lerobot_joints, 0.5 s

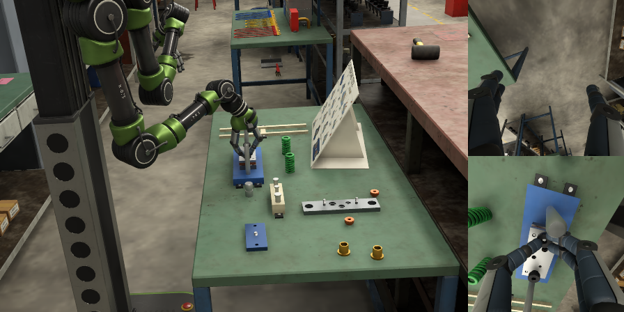R joints -46 3 106 -17 -72 -154, 421 84 83, 0 0 -100, -94 -34 0, 7, tips 0 -15 142, 12 9 146, -12 9 146. L joints 74 8 129 -51 -113 -126, 100 619 254, -6 15 -99, -91 39 12, 126, tips 0 75 145, 12 -74 147, -12 -74 147. Torso joints 714. Base. Camera 452 -1563 822, -4 91 -41, 100 1 -6
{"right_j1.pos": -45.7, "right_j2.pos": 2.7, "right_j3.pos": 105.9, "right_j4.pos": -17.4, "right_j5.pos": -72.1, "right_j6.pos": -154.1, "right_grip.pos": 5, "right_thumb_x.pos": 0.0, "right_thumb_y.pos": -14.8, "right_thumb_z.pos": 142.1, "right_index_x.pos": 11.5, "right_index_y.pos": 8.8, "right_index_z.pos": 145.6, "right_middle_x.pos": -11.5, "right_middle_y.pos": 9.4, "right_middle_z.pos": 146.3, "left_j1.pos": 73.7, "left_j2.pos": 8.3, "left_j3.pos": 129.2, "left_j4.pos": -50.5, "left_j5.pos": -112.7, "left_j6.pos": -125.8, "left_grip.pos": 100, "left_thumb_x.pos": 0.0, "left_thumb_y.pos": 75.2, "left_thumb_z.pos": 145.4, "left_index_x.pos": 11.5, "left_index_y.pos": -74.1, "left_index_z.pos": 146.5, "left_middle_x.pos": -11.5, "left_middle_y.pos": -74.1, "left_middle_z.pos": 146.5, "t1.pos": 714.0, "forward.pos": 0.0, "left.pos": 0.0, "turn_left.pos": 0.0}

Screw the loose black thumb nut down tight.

{"right_j1.pos": -48.9, "right_j2.pos": 5.4, "right_j3.pos": 102.2, "right_j4.pos": -31.3, "right_j5.pos": -81.9, "right_j6.pos": -130.0, "right_grip.pos": 0, "right_thumb_x.pos": 0.0, "right_thumb_y.pos": 1.4, "right_thumb_z.pos": 135.0, "right_index_x.pos": 11.5, "right_index_y.pos": -8.0, "right_index_z.pos": 137.4, "right_middle_x.pos": -11.5, "right_middle_y.pos": -10.4, "right_middle_z.pos": 137.1, "left_j1.pos": 73.6, "left_j2.pos": 8.3, "left_j3.pos": 129.3, "left_j4.pos": -50.6, "left_j5.pos": -112.8, "left_j6.pos": -125.8, "left_grip.pos": 100, "left_thumb_x.pos": 0.0, "left_thumb_y.pos": 75.2, "left_thumb_z.pos": 145.4, "left_index_x.pos": 11.5, "left_index_y.pos": -74.1, "left_index_z.pos": 146.5, "left_middle_x.pos": -11.5, "left_middle_y.pos": -74.1, "left_middle_z.pos": 146.5, "t1.pos": 713.8, "forward.pos": -0.1, "left.pos": 0.0, "turn_left.pos": 0.0}
